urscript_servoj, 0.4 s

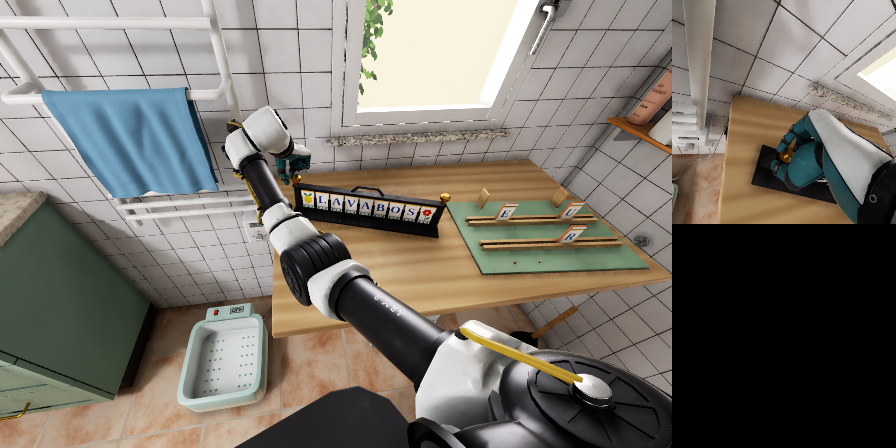R joints 62 -9 51 -33 -85 50, 700 -208 124, 3 2 -100, 68 -73 0, 8, tips 16 26 122, 18 54 123, 6 44 71, -10 41 62, -21 39 56. Torso joints 328. Base. Camera 95 -34 570, 61 -33 -72, -45 -89 3
servoj([1.0795, -0.1637, 0.8971, -0.5776, -1.4906, 0.8720])
rq_move(234)
set_thumb([0.016, 0.026, 0.122])
set_index([0.018, 0.054, 0.123])
set_middle([0.006, 0.044, 0.071])
set_ring([-0.010, 0.041, 0.062])
set_little([-0.021, 0.039, 0.056])
set_torso([0.328])
set_base([0.000, 0.000, 0.0000])

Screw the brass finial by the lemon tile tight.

servoj([1.0727, -0.1420, 0.9110, -0.5586, -1.4963, 0.8309])
rq_move(171)
set_thumb([0.015, 0.019, 0.124])
set_index([0.013, 0.089, 0.124])
set_middle([0.006, 0.044, 0.074])
set_ring([-0.010, 0.041, 0.064])
set_little([-0.021, 0.039, 0.058])
set_base([0.000, 0.000, -0.0017])
